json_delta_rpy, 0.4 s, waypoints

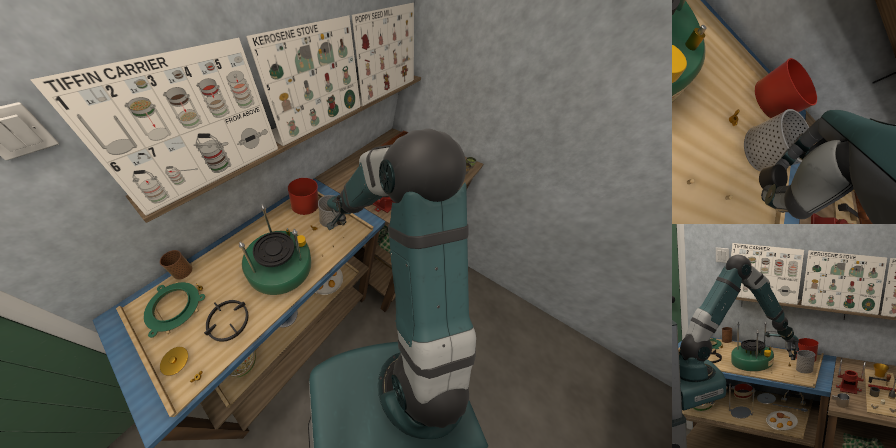R 603 55 124, 9 -20 -98, 93 37 1, 10, tips 15 29 124, 16 62 125, 6 45 63. Base. Camera 17 161 773, 65 -10 -75, -15 -99 0

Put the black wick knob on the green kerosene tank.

{"arm": {"position": {"x": -3.0, "y": 103.9, "z": 16.4}, "rotation": {"roll": 0.2, "pitch": 0.3, "yaw": 10.1}, "grip": 0.00, "thumb": {"thumb_x": 2.0, "thumb_y": 18.0, "thumb_z": -5.0}, "index": {"index_x": 2.8, "index_y": -17.1, "index_z": -6.1}, "middle": {"middle_x": 0.0, "middle_y": 0.1, "middle_z": 0.0}}, "base": {"forward": -0.1, "left": 0.0, "turn_left": 0.0}}
